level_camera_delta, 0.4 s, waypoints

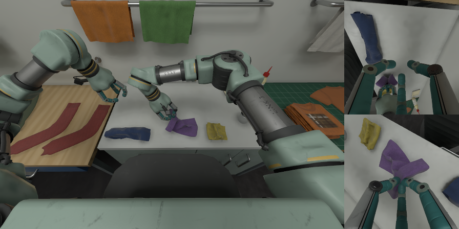R -7 454 344, 42 91 0, -91 42 -1, 1, tips 0 -12 147, 4 4 147, -6 4 147. L -243 357 392, 18 95 25, -52 -13 84, 30, tips 0 23 147, 20 -12 147, -20 -12 147. Base. Head 0 52. Camera 974, 0 79 62, 100 0 0

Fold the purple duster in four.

R498503500500500500512t500518490i479487484m521487484 L500500500500500500499t500500501i500500500m500500500 B500500500
